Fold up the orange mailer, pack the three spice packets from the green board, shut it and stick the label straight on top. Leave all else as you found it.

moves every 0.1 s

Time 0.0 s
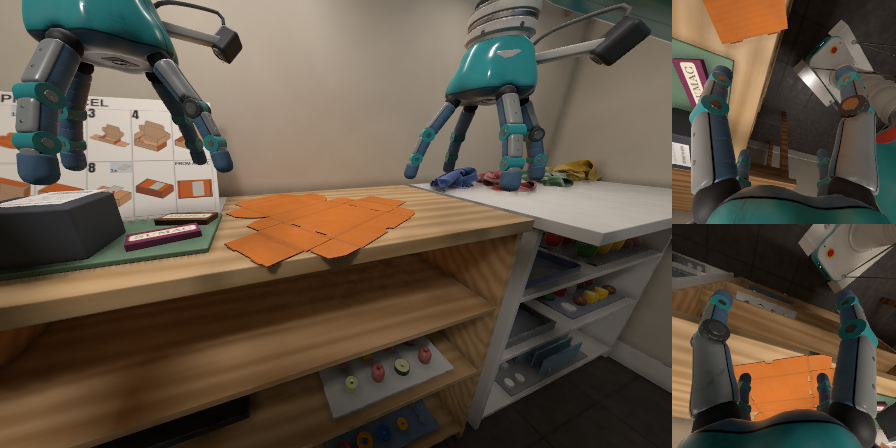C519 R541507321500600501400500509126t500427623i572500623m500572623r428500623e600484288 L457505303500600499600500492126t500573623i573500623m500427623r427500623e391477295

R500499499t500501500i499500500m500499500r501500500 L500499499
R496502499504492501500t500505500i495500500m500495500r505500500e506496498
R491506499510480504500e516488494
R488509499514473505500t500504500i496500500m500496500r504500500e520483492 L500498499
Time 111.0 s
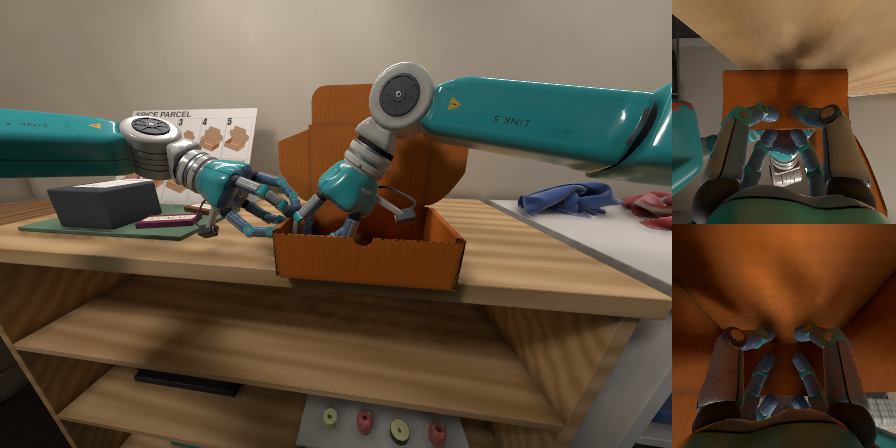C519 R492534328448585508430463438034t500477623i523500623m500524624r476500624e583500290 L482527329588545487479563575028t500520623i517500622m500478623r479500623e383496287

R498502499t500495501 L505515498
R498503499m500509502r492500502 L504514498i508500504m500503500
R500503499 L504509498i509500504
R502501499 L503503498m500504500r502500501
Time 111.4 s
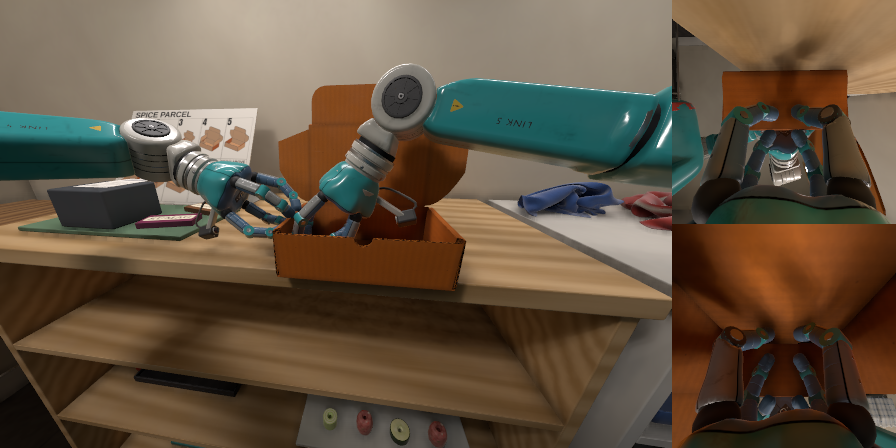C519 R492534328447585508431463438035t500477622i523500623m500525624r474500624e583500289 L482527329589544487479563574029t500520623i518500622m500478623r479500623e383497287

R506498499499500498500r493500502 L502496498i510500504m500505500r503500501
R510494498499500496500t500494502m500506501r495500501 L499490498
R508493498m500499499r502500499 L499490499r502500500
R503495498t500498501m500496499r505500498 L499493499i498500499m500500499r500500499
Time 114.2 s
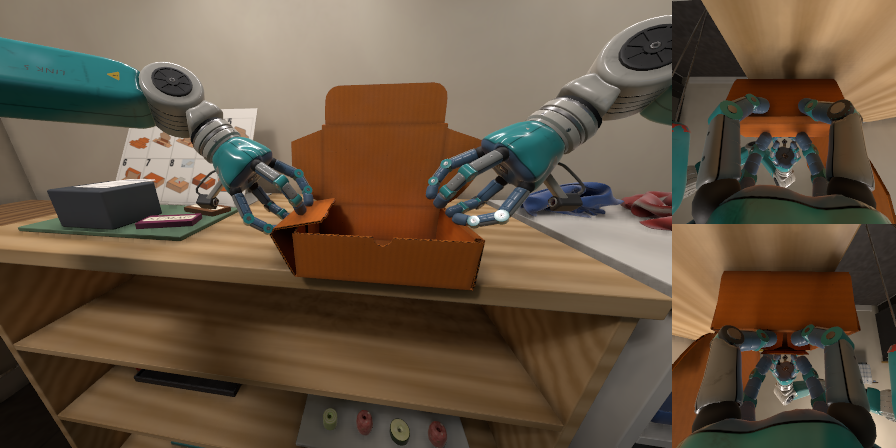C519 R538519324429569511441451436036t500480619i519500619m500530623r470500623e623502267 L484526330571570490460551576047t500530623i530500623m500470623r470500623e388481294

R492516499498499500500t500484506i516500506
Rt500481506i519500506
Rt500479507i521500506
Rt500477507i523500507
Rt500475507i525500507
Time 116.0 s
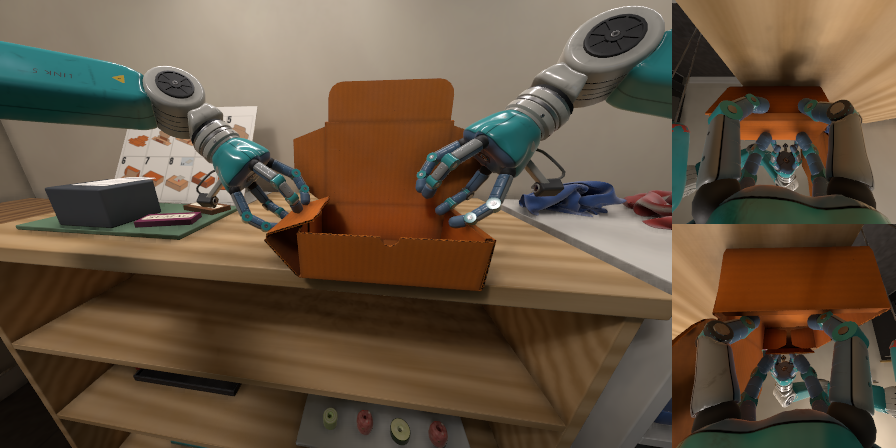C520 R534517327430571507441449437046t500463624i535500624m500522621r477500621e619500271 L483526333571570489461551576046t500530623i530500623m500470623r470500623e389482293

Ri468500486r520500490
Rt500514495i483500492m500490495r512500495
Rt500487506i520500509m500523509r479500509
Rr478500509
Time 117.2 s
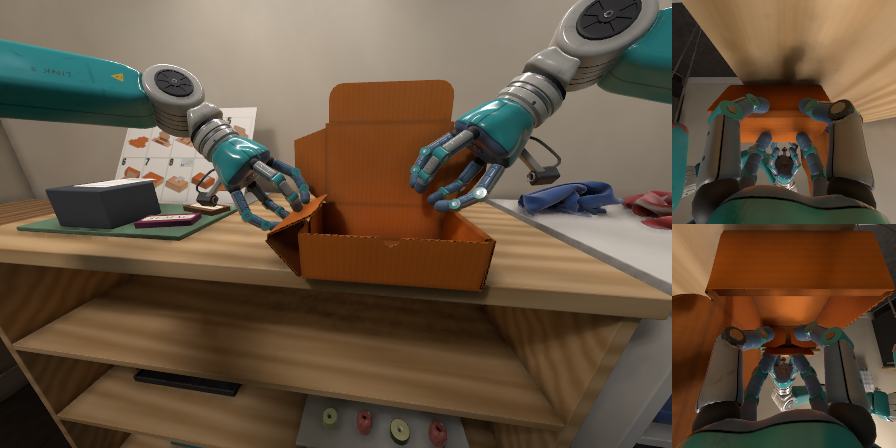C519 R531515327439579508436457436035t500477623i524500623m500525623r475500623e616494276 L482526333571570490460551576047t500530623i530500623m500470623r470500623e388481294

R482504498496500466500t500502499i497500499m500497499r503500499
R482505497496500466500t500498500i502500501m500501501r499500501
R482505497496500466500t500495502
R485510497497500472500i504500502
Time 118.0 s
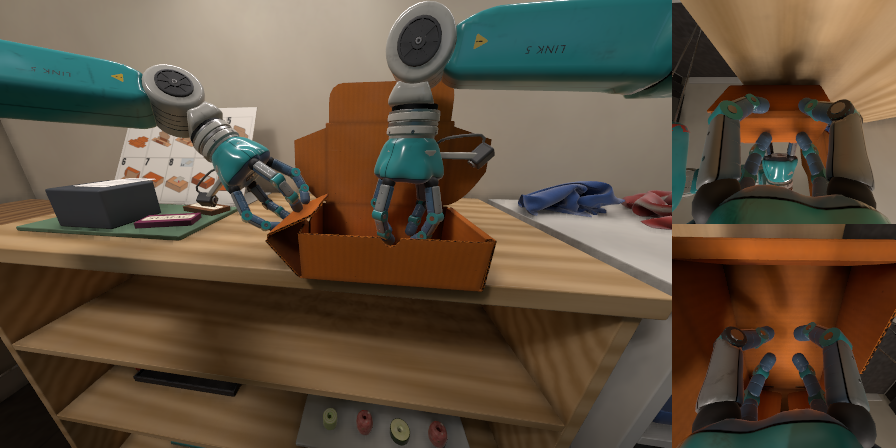C519 R523531325499600501421500438033t500476623i523500623m500523623r477500623e588483292 L482526333571570490460551576047t500530623i530500623m500470623r470500623e388481293

R500522499
R501513499
R500506499
R500506499
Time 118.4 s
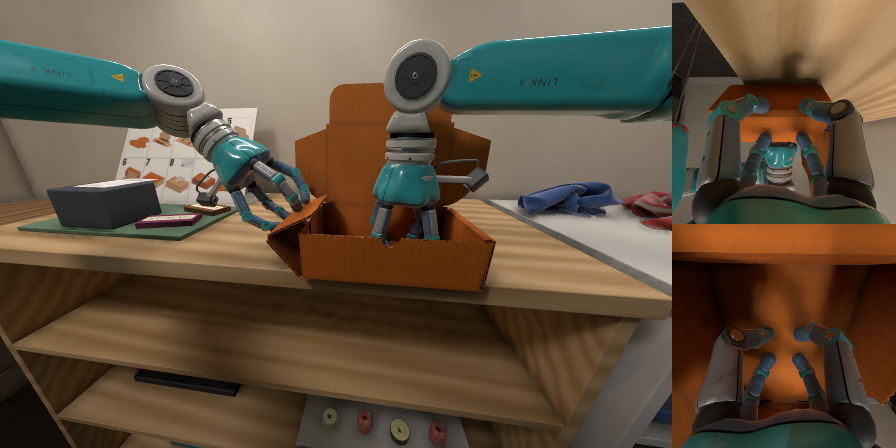C519 R523536326499600502422500438033t500477623i523500623m500523623r477500623e588486292 L482526333571570490460551576047t500530623i530500623m500470623r470500623e389482294

hold
hold
Rm500500501 L498501497500499499500t500504500i504500500m500495500r495500500
Rr499500501 L497503495501499497500
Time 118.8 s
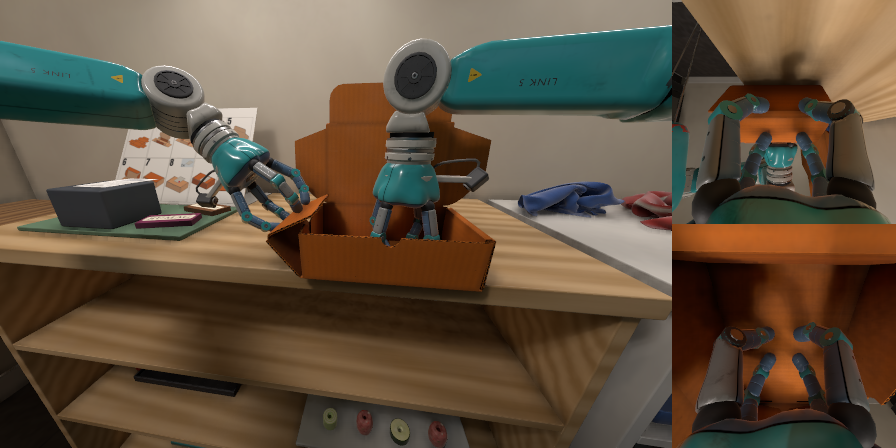C519 R523536326499600502422500438033t500477623i523500623m500523623r477500623e588486292 L482526332571570490460551576048t500531623i531500623m500469623r469500623e388482293

L502501493
Ri501500501 L510499493m500497500
L515497493500500501500
L516496493500500502500
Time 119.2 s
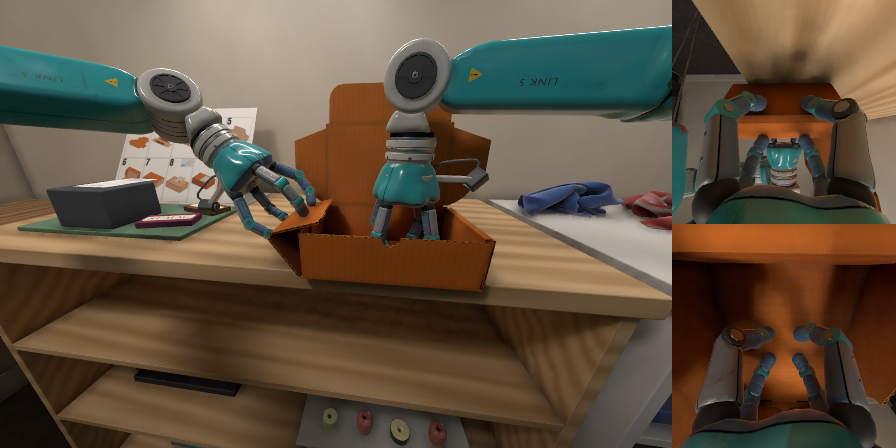C519 R523536326499600502422500438033t500477623i523500623m500523623r478500623e588486292 L485527329572569491461551576056t500534623i534500623m500465623r466500623e388482293

Rr498500501 L516495494500500504500
L514496496501500507500m500501500
Ri501500502 L512499498502500513500
Rt500500501r498500500 L509501499502499517500
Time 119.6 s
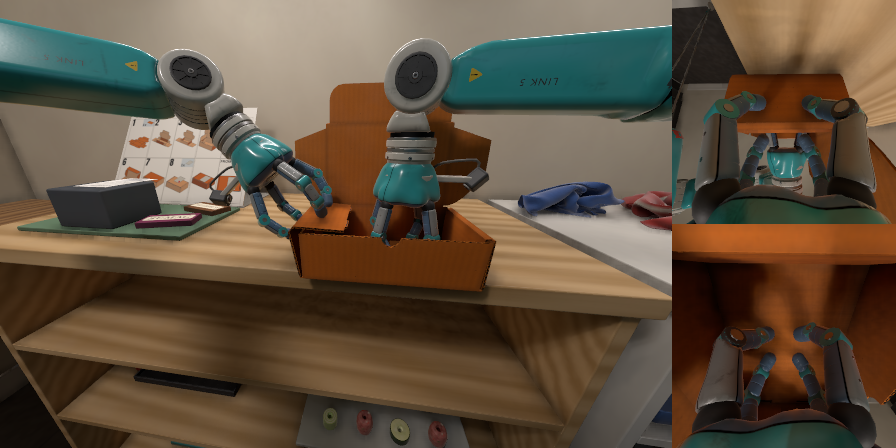C519 R523536326499600502422500438033t500477623i523500623m500523623r478500623e588486291 L491526327564577492455545577056t500535623i535500623m500465623r465500623e395477298

Rm500501501 L505500500501499511500
hold
L500500500500500501500
Ri502500501r501500500
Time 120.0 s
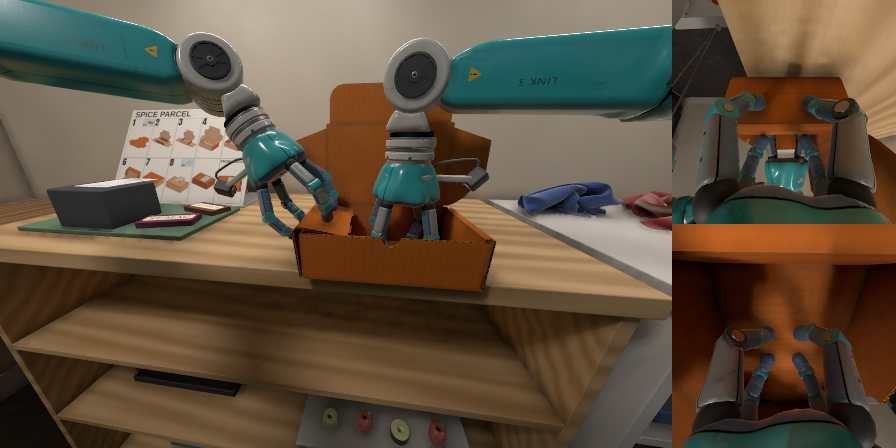C519 R523536326499600502422500438033t500477623i523500623m500523623r476500623e588486292 L492527328555583493450540577056t500535623i535500623m500465623r465500623e399473300

hold
R500504499
R502488499
R503472500500500502500
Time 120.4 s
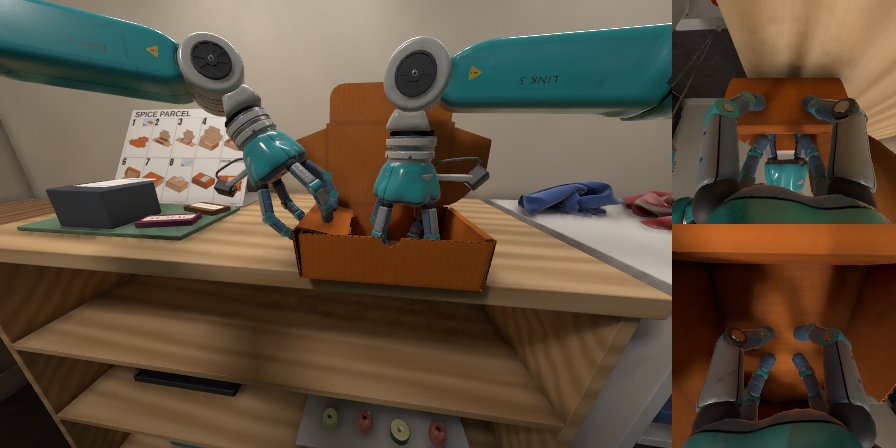C519 R523535325499600501422500438033t500477624i524500624m500523624r477500623e588485291 L492527327555583493450540577056t500535623i535500623m500465623r465500623e399473299

R499469500501500510500i501500500
R494479498502500518500t500500499i499500499m500500499
R493487499503500521500
R492488500503500522500 L500499500
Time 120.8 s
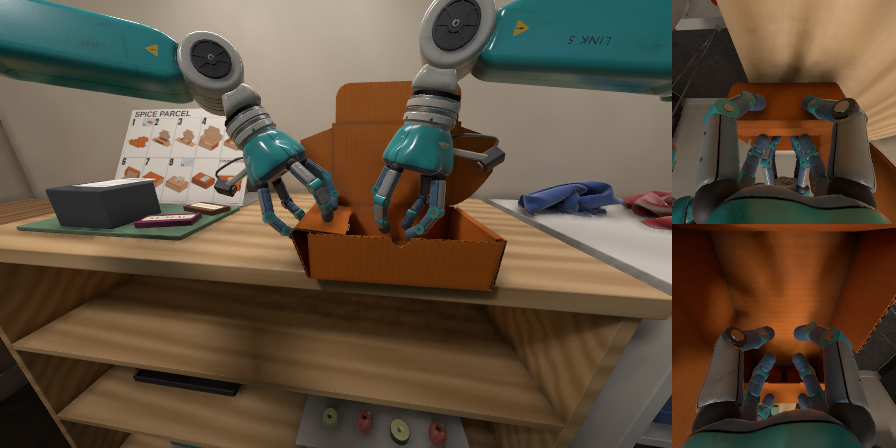C519 R521525325477597504423485438033t500477623i523500623m500523623r477500623e596485289 L492527327555583493450540577056t500535623i535500623m500465623r465500623e399473299

R490488499503500522500
R487489499503500520500 Lm500501500
R477494501502500516500
R470499503501500511500
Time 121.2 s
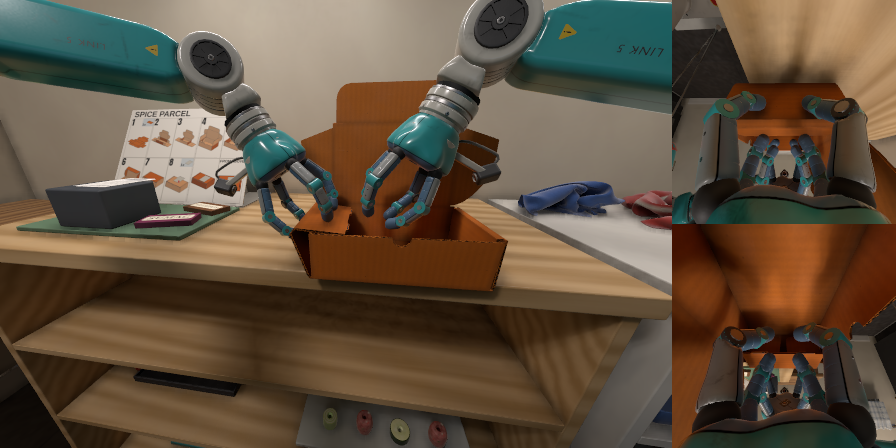C519 R513521326450586507431465437033t500477623i523500623m500524623r477500623e601492286 L492526328555583493450540577056t500535623i535500623m500465623r465500623e398473299

R478505502
R491509500 L499498499
R498506499 L495493499
L490489500500500498500t500496500i496500500m500504500r504500500
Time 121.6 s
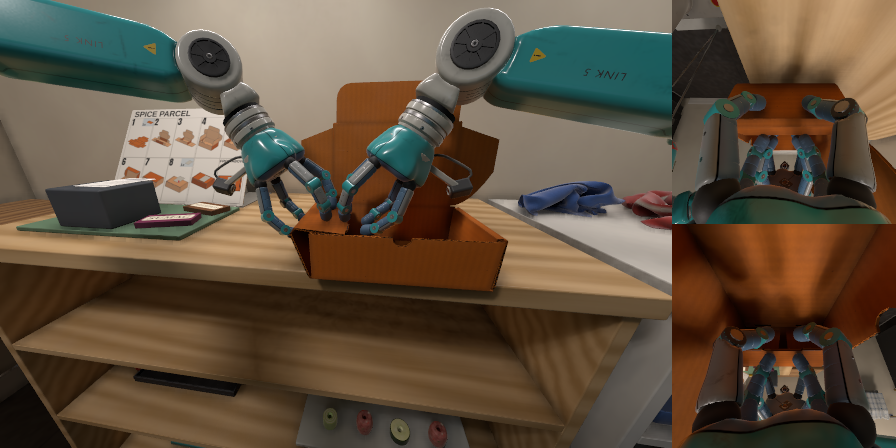C519 R508524327446584507432463437033t500477623i523500623m500524623r477500623e597495286 L491526328555583493450540577055t500535623i535500623m500466623r465500623e398473299

L490491500499500490500t500488500i488500500m500512500r512500500
R500501499500500500500 L493497500498501482500t500488500i488500500m500512500
L493500500497501478500t500494500
Rm500499500 L494500501497500478500t500486494i480500491m500520491r520500491
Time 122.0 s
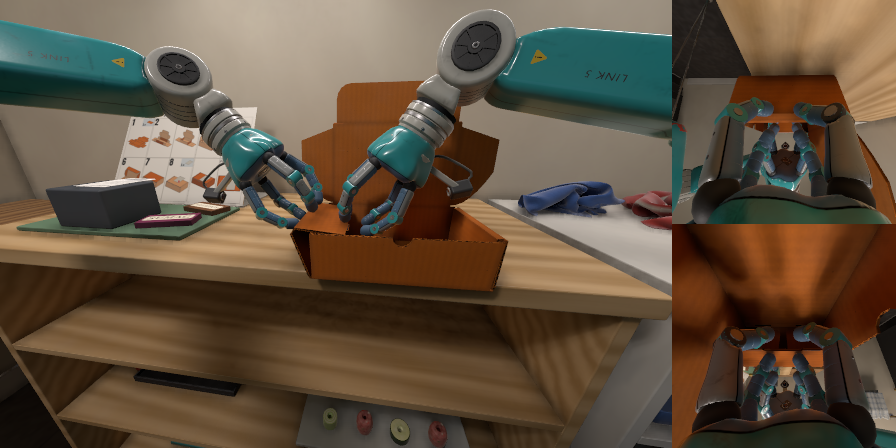C519 R508524327446584508432462437033t500477623i523500623m500524623r477500623e598495286 L488523328572568490461552576033t500523623i524500623m500477623r476500623e389481294

Rm500499501 L495500501497500478500t500497500i497500500m500503500r503500500
Rr499500501 L496500500498500479500t500495498i492500497m500507497r507500497
L497500500499500486500t500497499i495500499m500504499r504500499
R500500499 Lt500502501i504500502m500496502r496500502
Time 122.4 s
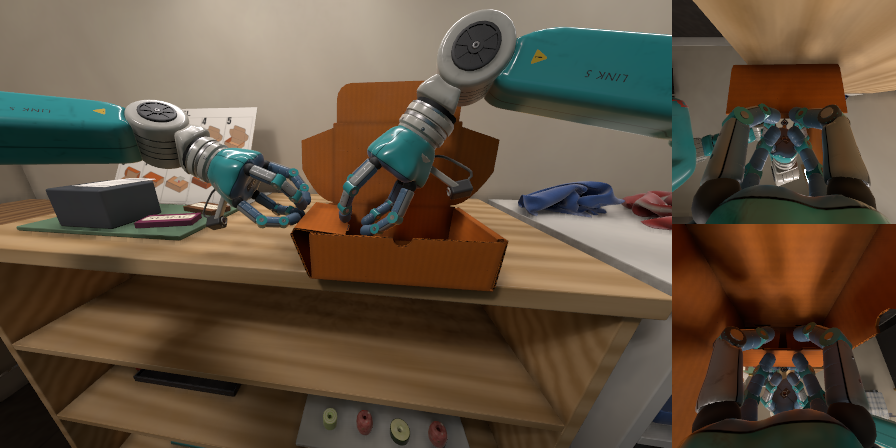C519 R508524327446584507433462437033t500477623i523500623m500523623r476500624e598495286 L487523328589545489477563574016t500516621i513500620m500487620r486500620e384494288

L503499499
Rr501500499 L506500498r494500503
L505500498t500502501
Li505500502
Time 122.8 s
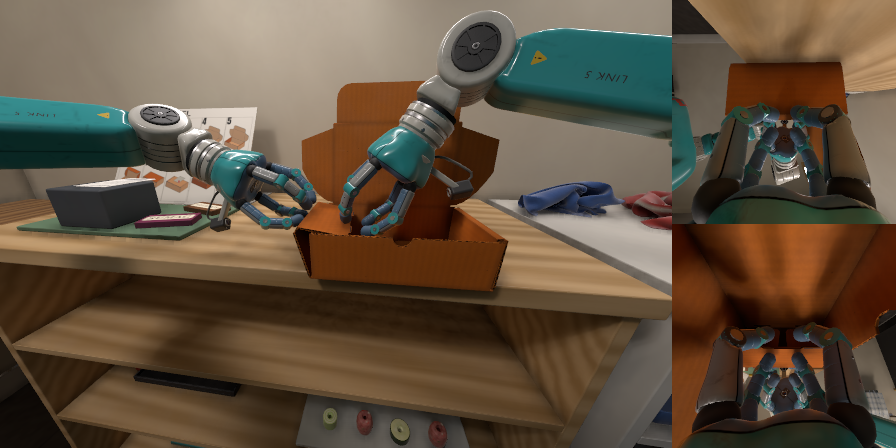C519 R508524327446584507432462437032t500477623i523500623m500522623r477500623e598495286 L488524328589545489478563574025t500519623i516500621m500481623r481500623e385494289

Rm500501500 Li506500503
Rm500502500
R499499499 Li507500503
R496501500500500498500 Li508500503
R493503501500499496500 L502501498500499500500i509500503
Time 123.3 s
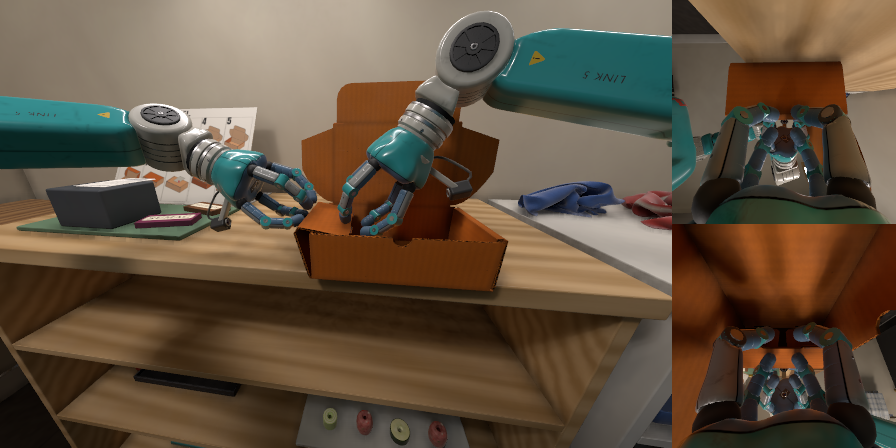C519 R507524327447585507432463437031t500477623i523500623m500522622r478500623e597495287 L488523328589545489478563574026t500520623i516500621m500481623r480500623e385494289

R495506501m500503501 L503502498i509500504
R499508500m500504502r498500501 L504503498i510500504
R501510499r497500502 L506502499i512500505
R500510499m500505503 L505501499
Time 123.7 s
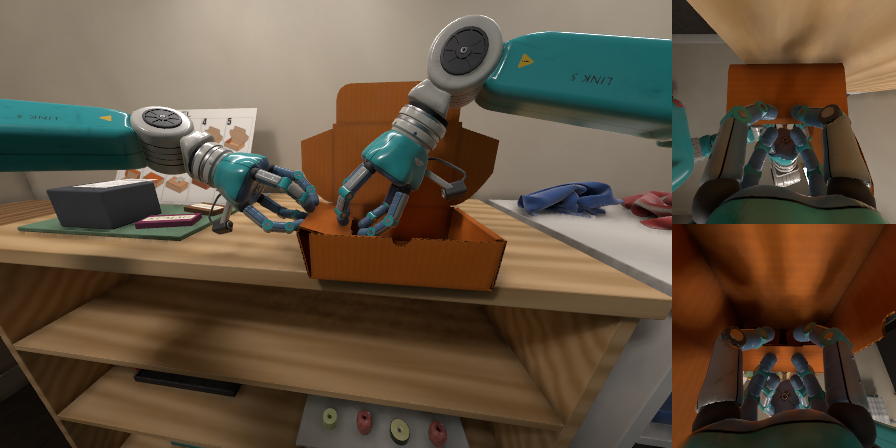C519 R507525327448585507432464436031t500477623i523500623m500521621r479500622e596495287 L489525328589545490477563574026t500520623i522500624m500481623r480500623e386495289

Li507500502
Rm500505503r496500502 Li502500501
Rm500505503r496500502 Li497500499
Rm500506503 Li493500497
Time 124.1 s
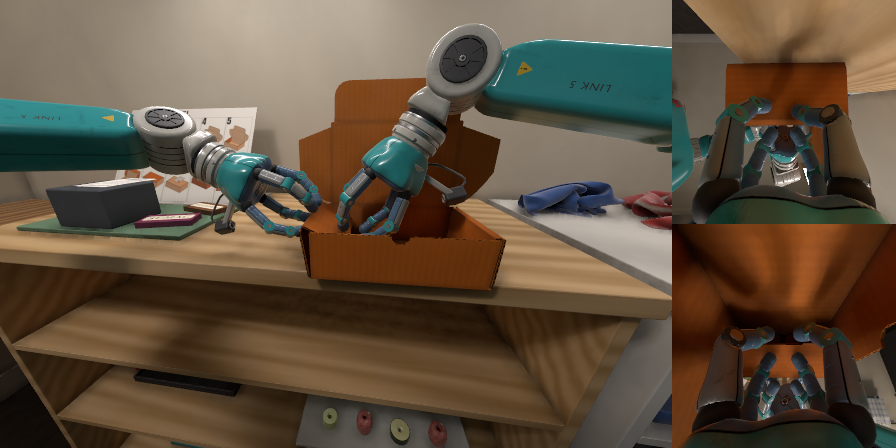C519 R507527327449586507432464436031t500477623i523500623m500522623r478500623e596496287 L490524328589545490477563574026t500520623i527500625m500481623r480500623e386495289

Rr496500502 Li492500497
R497503500 L501498499i493500497
R496505500m500507502 L501498499500499500500i493500498
R497507500m500507502 L503497499
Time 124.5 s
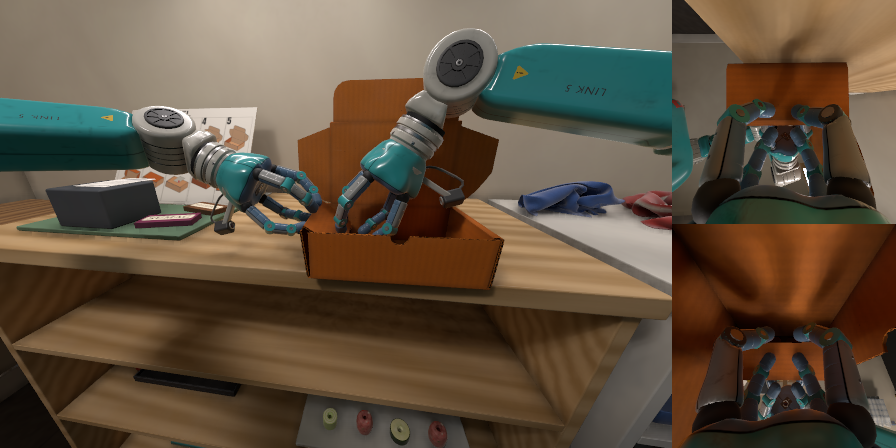C519 R506529327449586507432465436034t500477623i523500623m500524624r476500624e595496287 L490524328589545490476563574026t500520623i521500623m500481623r480500623e386495289

R498507499500499499500m500506502 L504496499i494500498
R499506499500499498500r499500500 Li496500499
R498505499500500497500r501500499 L502498499
R499503499m500501500r502500498 Li498500500
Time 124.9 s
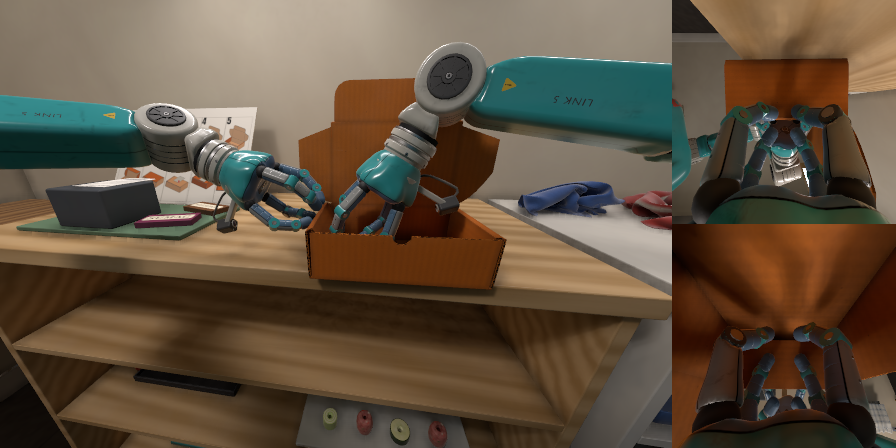C519 R506531327452587506431466436037t500477623i523500623m500527625r475500624e594497287 L491524327589545490476563574026t500520623i518500622m500481623r480500623e386494290

R500500499500500499500r502500499
Rm500499499 Li499500500
Rm500499499 Li500500501
Rm500498499
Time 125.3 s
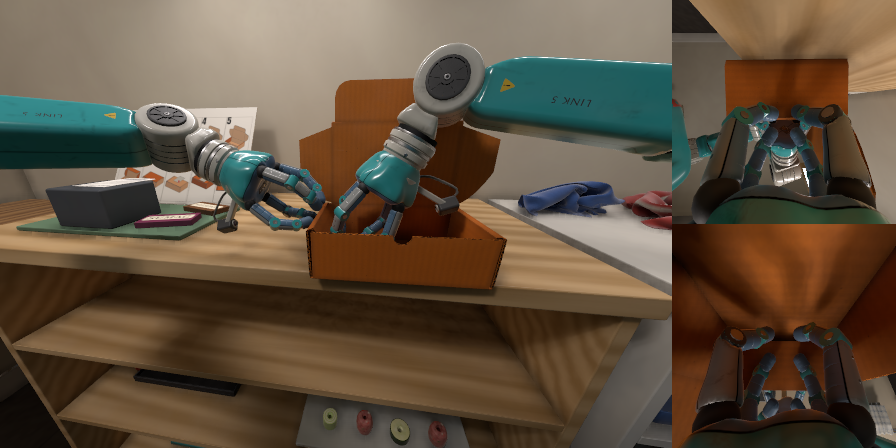C519 R506532327452588506431467436035t500477623i523500623m500525624r477500623e594497287 L491524328589545490476563574026t500520623i517500623m500481623r480500623e386494290

Li501500500
Rm500499500 L501498498i502500500
Rm500499500 L501498497i503500500
Li503500501
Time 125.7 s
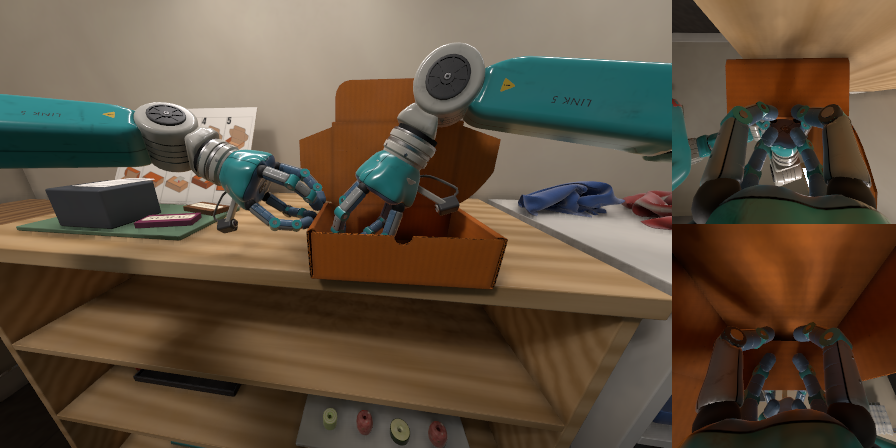C519 R506532327452587506431467436033t500477623i523500623m500524623r477500623e594497287 L492524327589545490476563574026t500520623i519500622m500481623r480500623e386494290

Rm500499500 L500499498
Li502500501
Li502500501
R498501500
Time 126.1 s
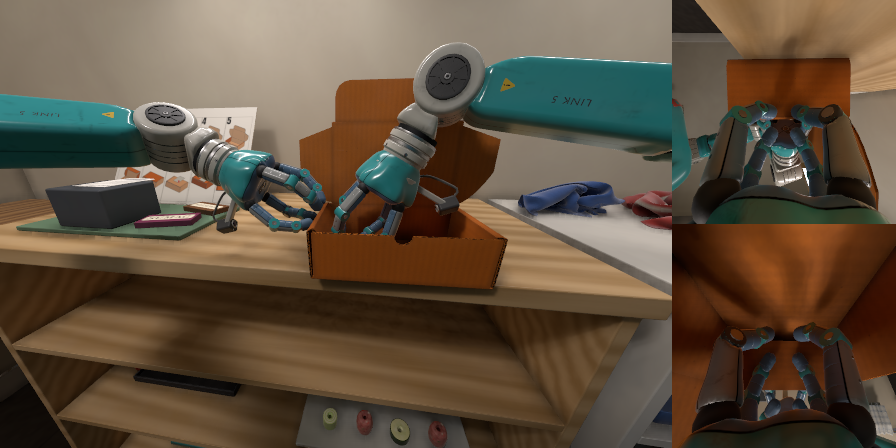C519 R506532327452587506431467436033t500477623i523500623m500523623r477500623e594497287 L491524327589545490476563574026t500520623i520500623m500481623r480500623e386494290

R495505500500500501500 L501499499
R492507500500500505500
R492504500501500510500m500501500
R493500500502500514500r499500500 L501498499
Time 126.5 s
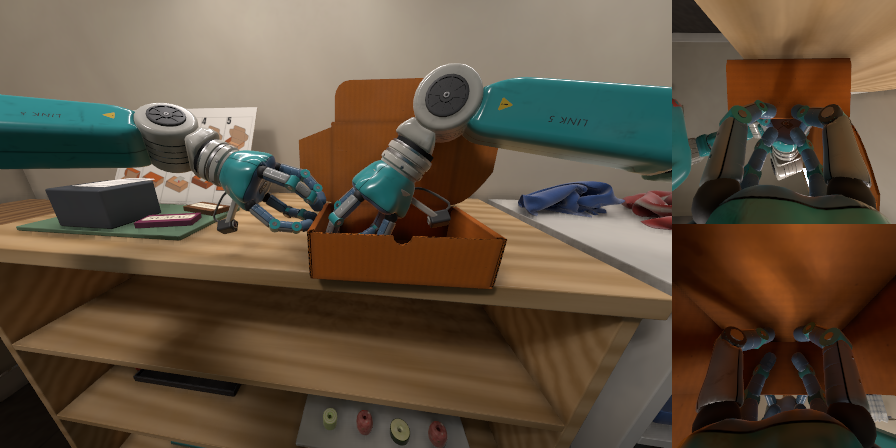C519 R503534327443582507435460435031t500477623i523500623m500522623r478500623e594500286 L492524327589545490476563574026t500520623i521500624m500481623r480500623e386494290

R493498500502500515500
R493498500502501512500t500499501 Li499500499
R493498499m500504501r497500501
R494498499m500505502 Li499500500
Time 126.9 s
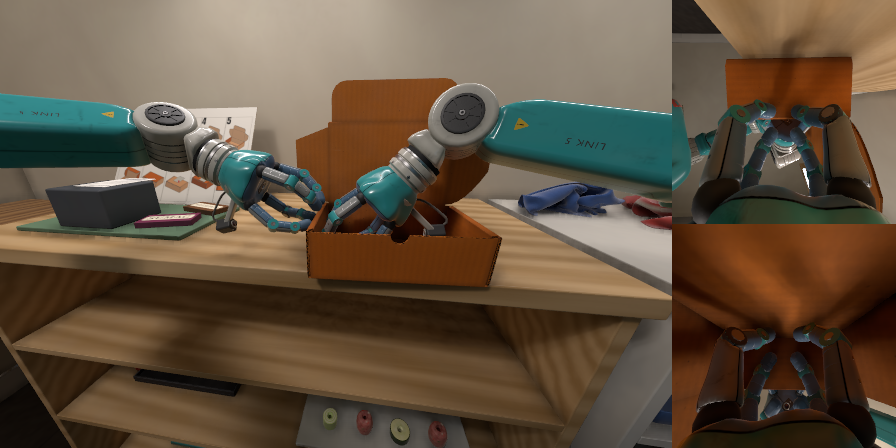C519 R501533328433574509440453435029t500478623i523500623m500520622r479500622e596506283 L491524327589545490476563574026t500520623i521500623m500481623r480500623e386494290

Rt500498501m500506502r496500501 L503498498
Rr496500502 Li498500500
Rm500507503r495500502
Rm500508503
R497498499500498501500r494500502 L503501498499500496500t500500501
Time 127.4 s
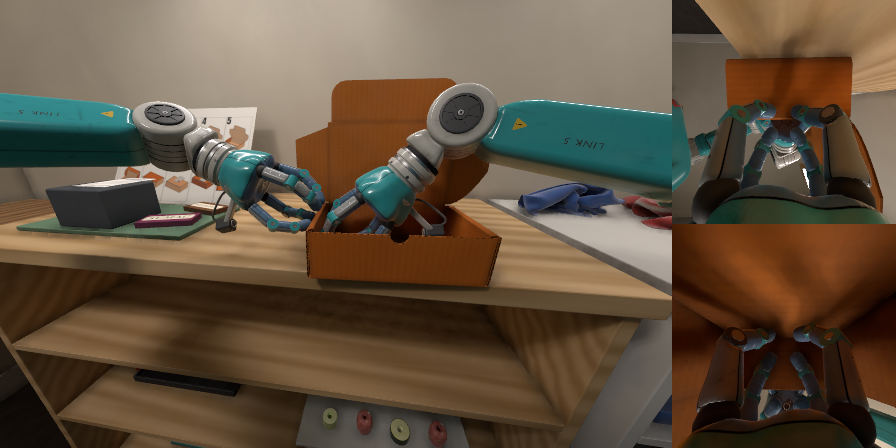C519 R500533328433574509440453435029t500478623i523500623m500520622r479500623e596506283 L491524327589545490476563574026t500520623i521500623m500481623r480500623e386494290

R497498500500497501500t500497501m500509503 L502506499499498490500i497500500
R497498500500497500500m500510503r494500502 L501511499499497489500
R496499499r493500502 L502512499
R496499499m500509502 L502510499
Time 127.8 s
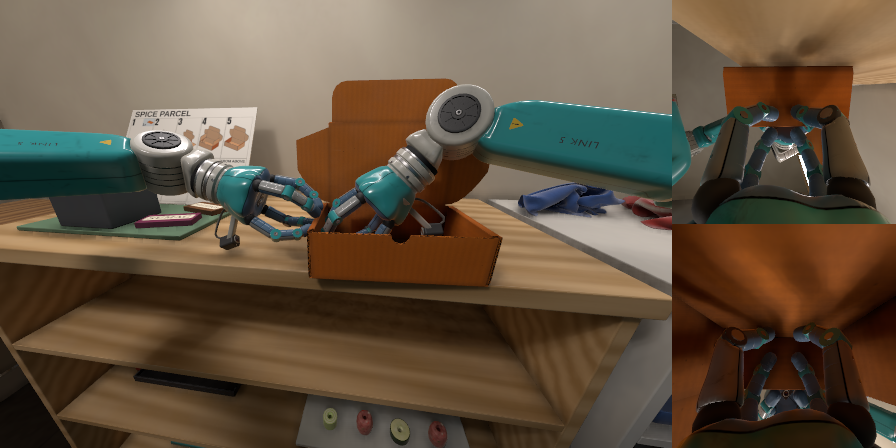C519 R500533328433573507442453433031t500477623i523500623m500522623r478500623e596506283 L491527327594535493481566572026t500519623i517500622m500480623r480500623e385502286

Rm500510502r493500502 L502512499i502500501
R495499499 L502514499t500501500i504500502m500501500
L502515500499500501500r502500501
Rm500510503r492500502 Li505500503m500503500r503500501
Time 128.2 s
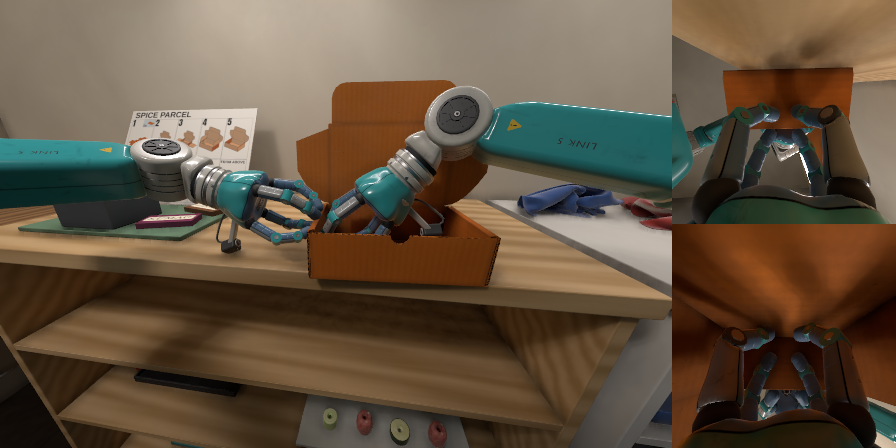C519 R500534329433574507442453433031t500477623i523500623m500522623r478500623e595506284 L491527328594532493483566573029t500520624i516500622m500478624r477500623e385504286

Rt500497501m500511503 Li506500503r504500501
Lm500504499r505500501
Rr491500502 L503514499i506500502m500505499r506500501
Lm500506498r506500500
Rm500512503 L503512499i506500502r507500500
R494498499 L504508499m500507498
L505504499m500507497r508500499
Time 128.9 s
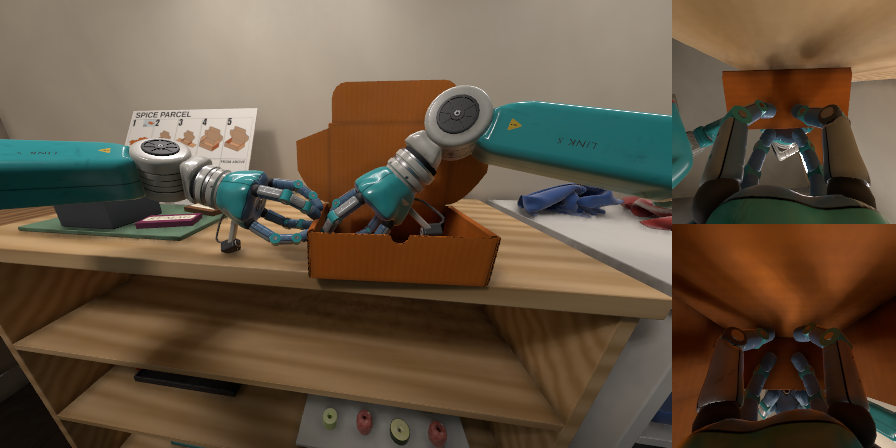C519 R500533329433574507442453433031t500477623i523500623m500522623r478500623e595506284 L491527328594532494482566573029t500520623i521500624m500477624r477500624e385504286

R493497499r490500503 L506503499i503500500m500508497r508500499
R491498499m500513504 L506503498i502500500r508500499
L506503498i501500500m500507497
R490498499500499501500r489500503 L506505497i499500500r507500499
